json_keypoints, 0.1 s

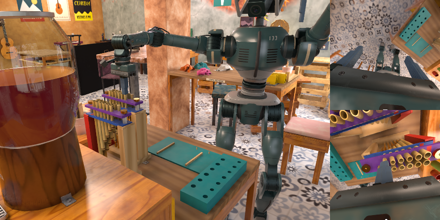R 478 -549 329, 0 0 -100, -39 -92 0, 0. L 492 162 612, 0 0 -100, 0 -100 0, 110. Base. Camera 1423 -70 615, -90 -28 -34, -29 96 -2
{"right": {"points": [478.3, -549.0, 448.9, 481.8, -540.2, 328.9, 473.9, -558.6, 329.0]}, "left": {"points": [492.2, 161.5, 732.0, 492.0, 96.5, 612.0, 492.0, 226.5, 612.1]}, "base": [0.0, 0.0, 0.000]}

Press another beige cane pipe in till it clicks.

{"right": {"points": [461.6, -541.5, 451.9, 465.8, -531.7, 331.9, 457.1, -551.8, 332.0]}, "left": {"points": [491.7, 161.9, 732.3, 491.7, 96.9, 612.3, 491.7, 226.9, 612.3]}, "base": [-0.1, 0.1, 0.000]}
